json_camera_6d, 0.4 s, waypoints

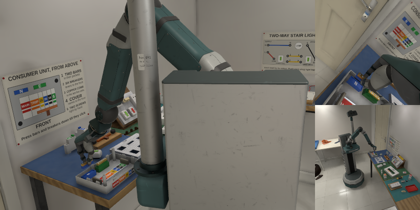R -261 206 1077, 4 94 33, -83 -15 54, 0, tips 16 36 124, 16 55 125, 7 45 63. Base. Camera 586, -6 -95 -31
{"arm": {"position": [-0.261, 0.206, 1.077], "rotation": [-0.562, 0.290, -0.775, -0.827, -0.152, 0.542], "gripper": 0.000, "thumb": [0.016, 0.036, 0.124], "index": [0.016, 0.055, 0.125], "middle": [0.007, 0.045, 0.063]}, "base": [0.000, 0.000, 0.000]}

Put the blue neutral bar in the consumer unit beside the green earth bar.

{"arm": {"position": [-0.260, 0.227, 1.084], "rotation": [-0.560, 0.288, -0.777, -0.828, -0.151, 0.540], "gripper": 0.000, "thumb": [0.018, 0.052, 0.118], "index": [0.018, 0.041, 0.119], "middle": [0.007, 0.045, 0.063]}, "base": [0.000, 0.000, 0.000]}
